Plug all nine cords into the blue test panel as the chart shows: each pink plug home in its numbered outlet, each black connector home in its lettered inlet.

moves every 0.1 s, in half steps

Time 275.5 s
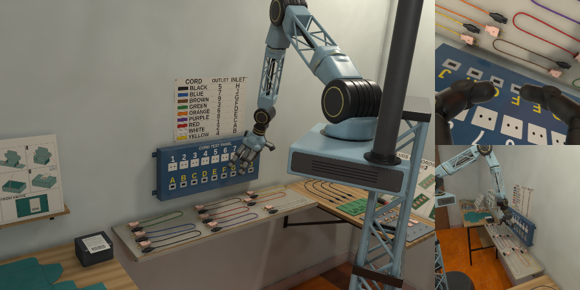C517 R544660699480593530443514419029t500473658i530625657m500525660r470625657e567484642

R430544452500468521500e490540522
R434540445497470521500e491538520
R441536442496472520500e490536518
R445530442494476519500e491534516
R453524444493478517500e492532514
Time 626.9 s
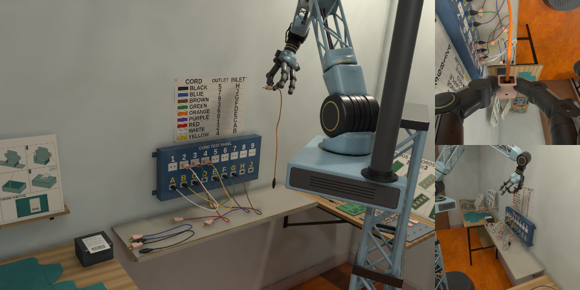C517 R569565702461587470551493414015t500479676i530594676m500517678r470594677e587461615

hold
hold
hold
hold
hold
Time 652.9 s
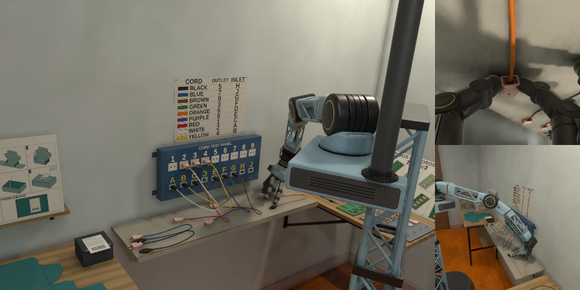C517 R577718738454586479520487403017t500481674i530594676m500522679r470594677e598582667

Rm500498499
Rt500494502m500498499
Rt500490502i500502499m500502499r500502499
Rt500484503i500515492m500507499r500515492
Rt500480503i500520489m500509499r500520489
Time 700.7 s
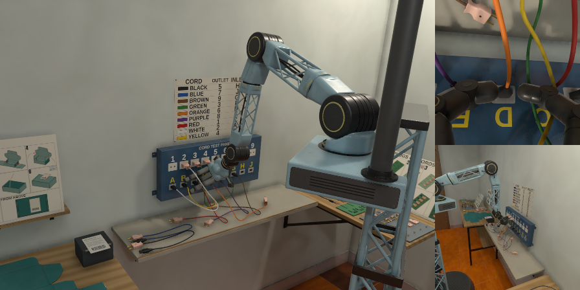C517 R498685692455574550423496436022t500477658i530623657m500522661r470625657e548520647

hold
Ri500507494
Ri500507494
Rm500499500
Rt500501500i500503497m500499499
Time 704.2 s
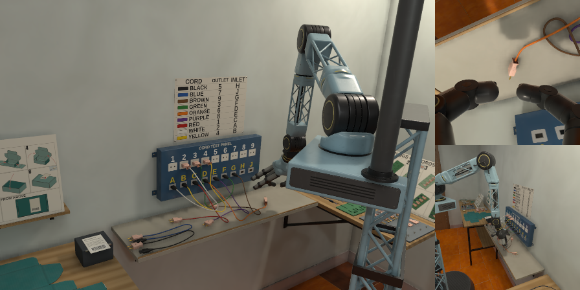C517 R585688698487592536402493483021t500477658i530625657m500521660r470625657e597509656

hold
R500498500
hold
R500500500
Rt500498502m500502502
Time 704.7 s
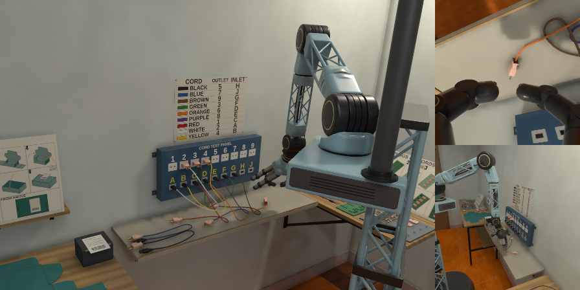C517 R585688698488592536402494483021t500477658i530625657m500521660r470625657e596509656

Rt500485512m500515512
Rt500463520m500540520
Rt500442518m500553517
Rt500447508m500549507
Rt500463500
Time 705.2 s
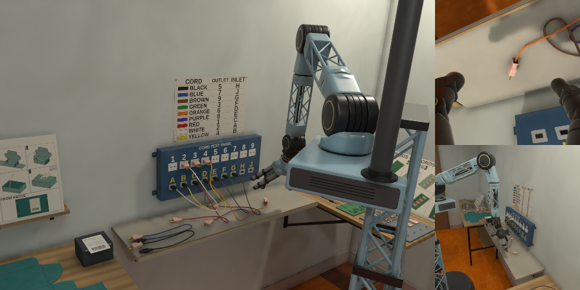C517 R585688698488592536402494483121t500428680i530625657m500572681r470625657e596509656

Rt500481496m500518497
Rt500490497
hold
R499502502502500501500t500500499m500497500
R496510507504502502500t500505500m500492500
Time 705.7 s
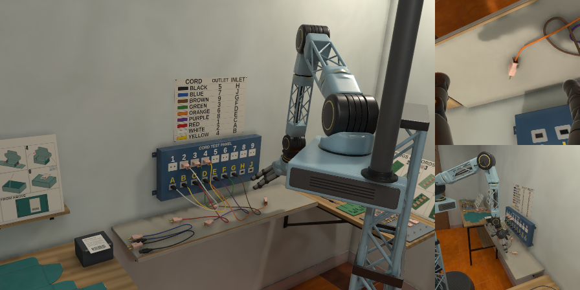C517 R585689699487592537402493483152t500409676i530625657m500587679r470625657e596509656

R494516511506506501500t500509500m500489500
R491518511506506501500t500510499m500490499
R489516512508506502500t500510499m500490499
R491516511508504502500t500508499m500490499
R492518510506504501500t500507500m500489500
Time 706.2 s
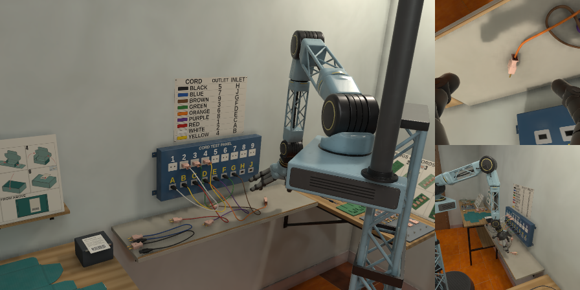C517 R582693702488590543401492487124t500423676i530625657m500570678r470625657e592515658

R493516512506506501500t500507500m500489500e484522507
R493516512507506499500t500507500m500489500e484522507
R491516511509506500500t500508500m500488500e483524506
R491518511508506502500t500508500m500488500e478526506
R491516511506504501500t500509500m500488501e481524505
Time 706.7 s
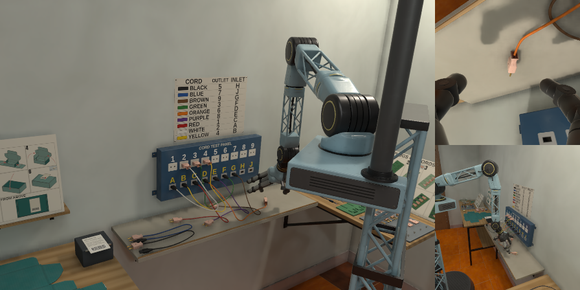C517 R580698706489587549401492492097t500433676i530625657m500553678r470625657e588522660

R492516510506504501500t500509500m500488501
R491516511508506502500t500509500m500488500
R491518511508506502500t500509500m500488500
R490518510506504501500t500510500m500488500
R491516511507506499500t500510500m500488500
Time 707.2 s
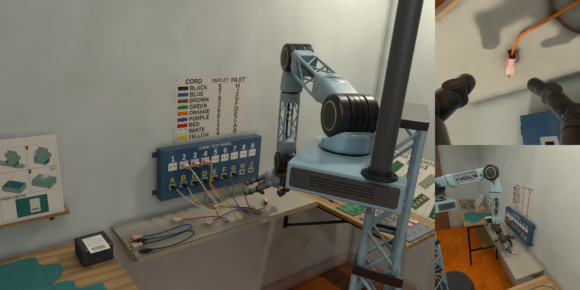C517 R578702709491583555400491496067t500445676i530625657m500536678r470625657e584528662

R493516512507506499500t500510500m500489500
R491518511508506502500t500510500m500494500
R491516511508506502500t500511500m500496500
R494516511506504501500t500512500
R491516511506504501500t500512500
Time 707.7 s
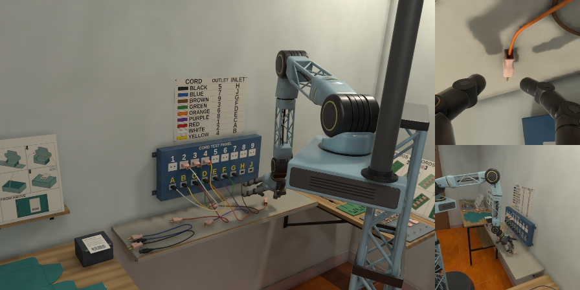C517 R576707713492580560401490501044t500460676i530625657m500527678r470625657e579535663

R492514510506504501500t500513500
Rt500504499i500499501m500491498r500499500
Rt500501500i500500501m500499500r500500499
Rt500502500m500501500r500500499
R500500500t500504500
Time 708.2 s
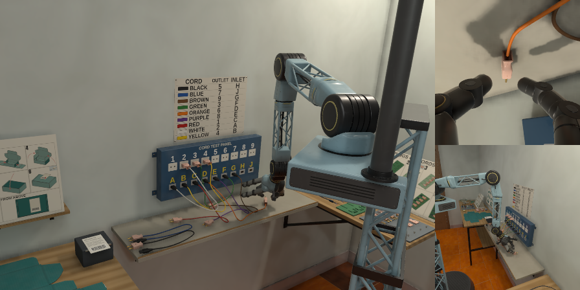C517 R575708713493578562401489502034t500467676i530625657m500525678r470624657e578538663

Rr500501500
Ri500501499r500500501
Rr500500501
hold
hold
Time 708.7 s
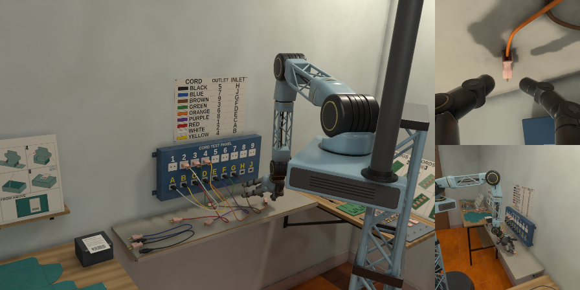C517 R575708713493578562401489502032t500471676i530623658m500526678r470624658e578538663

R498514499501500498500e495512502
R496528498500500496500r500501499e489530503
R496534500e489532503
R498528499
R501524498
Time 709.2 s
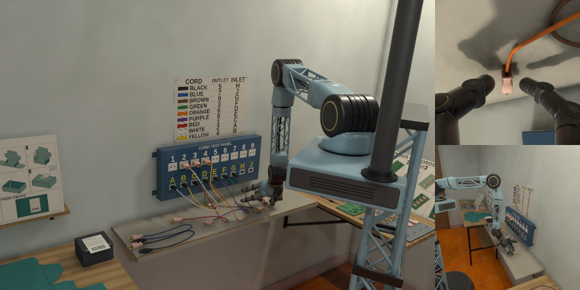C517 R575715713494578562400491502032t500471676i530623658m500526678r470623658e576544664

R500520500
R500512500
hold
hold
Rt500503500m500496500
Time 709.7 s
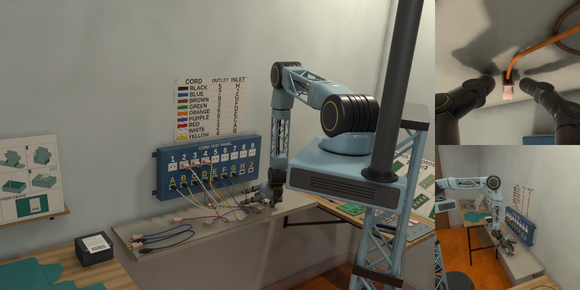C517 R575717713495578562400492502032t500471676i530623658m500526678r470623658e575547664

Rt500505500m500495500
Rm500495500
Rt500505500m500495500
Rt500505500m500495500
Rt500505500m500495500
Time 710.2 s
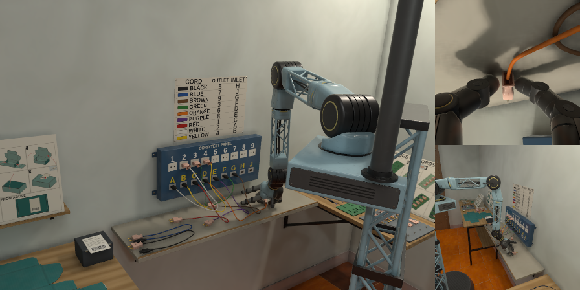C517 R575717713495578562400492502018t500478676i530623658m500519678r470623658e575547664

Rt500505500m500495500
Rt500505500m500495500
Rt500505500m500495500
Rt500505500m500498500
Rt500506498i500499500m500490496r500500499
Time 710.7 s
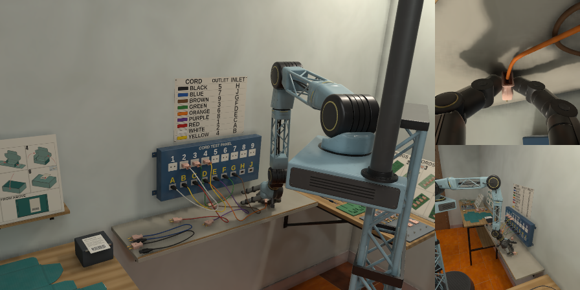C517 R575717713494578562400491502010t500483676i530623658m500516679r470623658e576547664

Rt500512494i500496503m500478489r500497503
Rt500518491i500493506m500469483r500493506
Rt500515493i500493506m500473487r500492506
R500500500t500509496i500493505m500483492r500490507
Rt500507497i500494504m500485494r500492506
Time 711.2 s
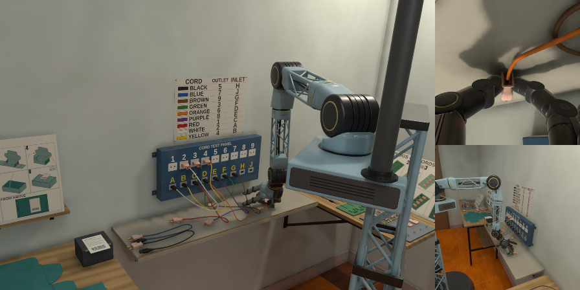C517 R575718713494578562400491502007t500483675i530611668m500514677r470612667e576547664

Ri500496503r500492505
Ri500495503r500492505
Rr500496502
Ri500498501m500486494r500496502
Ri500497501r500496502
hold
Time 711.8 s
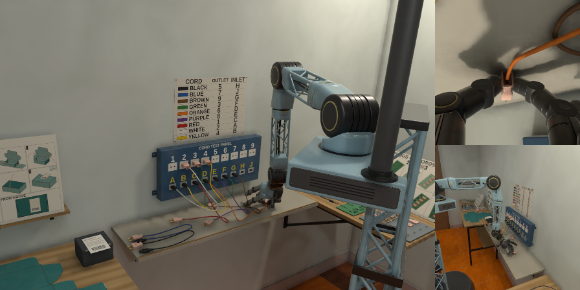C517 R575718713494578562400491502007t500483675i530604672m500514677r470602673e576547664

R500488500i500496502r500496502
R500468500i500494503r500496502
R500454500500498500500
R500454500
R500468500i500496501r500498501
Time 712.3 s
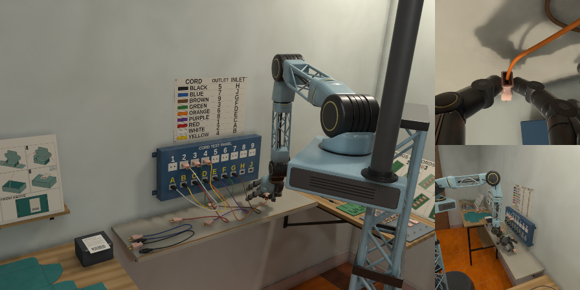C517 R575709713494578562400491501007t500483675i530598675m500514677r470598675e576539663

R500486500
R498496499
hold
hold
hold
R503474495497496510500e556472506
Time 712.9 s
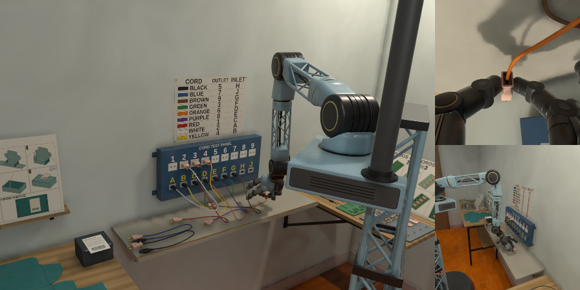C517 R574707713493579561400491501007t500483675i530595676m500514677r470597676e575537662

R507448488493492521500e606442506
R510432485489488528500t500510496i500500501m500484493r500499500e622430499
R505430482487486532500t500513495m500479491e617432491
R498432483489486533500t500515493m500476488r500499500e610440488
R494438483489486533500t500518491i500499500m500471485r500499500e602454485
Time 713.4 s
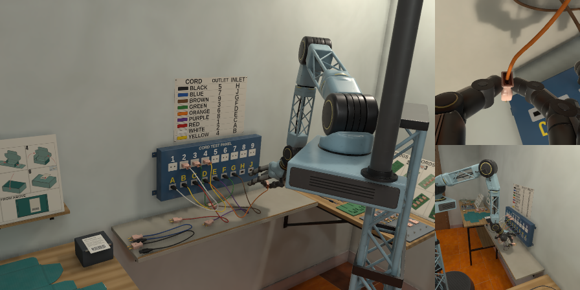C517 R574690708467579552406465493007t500483675i530595676m500513677r470595676e601521661

R488446484486486533500t500520490m500469483e593468485
R480452487486484533500e595480486
R474456485488484534500t500519491m500468483e608494487
R471458486487486536500e615508486
R471458486487486536500
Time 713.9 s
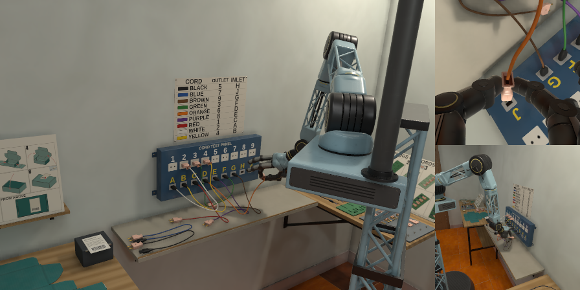C517 R567678704439570538422438489006t500484675i530595676m500513677r470595676e626516657

R469460485487484536500
R467462486487484536500
R467466486487484536500
R468468487488484534500
R465472485488484534500
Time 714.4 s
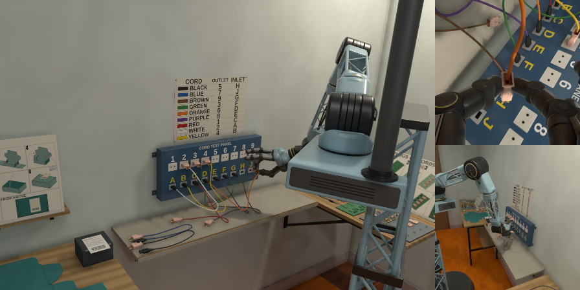C517 R558668700417551522446417488006t500484675i530595676m500513677r470595676e639521656

R464476487487486536500
R464480487487486536500
R464484487488486534500
R463488489488486534500
R462490490488486534500
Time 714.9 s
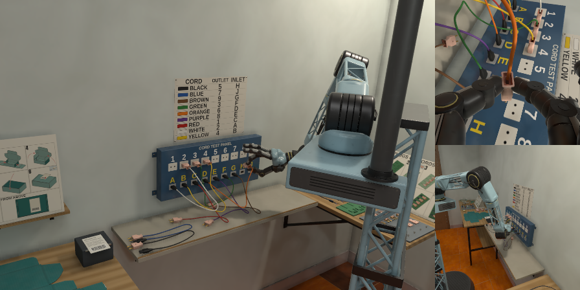C517 R548662697403524506476403494006t500484675i530595676m500513677r470595676e640535660

R462494490488486534500
R460496489488486534500
R458496493488486534500e496590511
R455496507489488528500
R455498528492494518500
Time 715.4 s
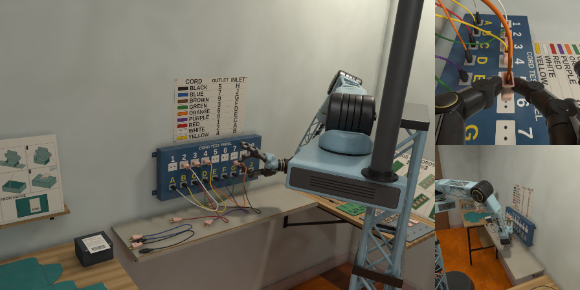C517 R536661696400496493504400504006t500484674i530595676m500513677r470595676e638556663

R459498537497498510500
R469500535500500504500m500469483
R484498525t500516493i500499501m500472486r500499500
Rt500511496i500498501m500480491r500498501
R498500499t500507497m500486494r500498501
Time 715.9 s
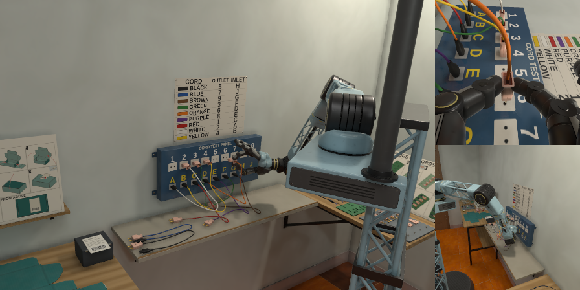C517 R531660703401493492507400504007t500484675i530594677m500513677r470593677e632562665

Rr500499501
Rt500508497i500501500r500501500
R500500500
hold
hold
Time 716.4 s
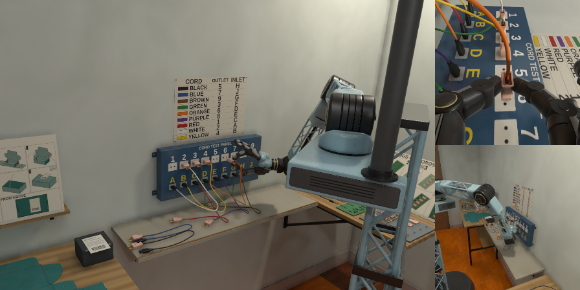C517 R531661703401493492507400504007t500483675i530594677m500513677r470594677e632562665

hold
R495500504497500501500
R489500508496500503500
R485500510
R487500511498500504500
R492498510
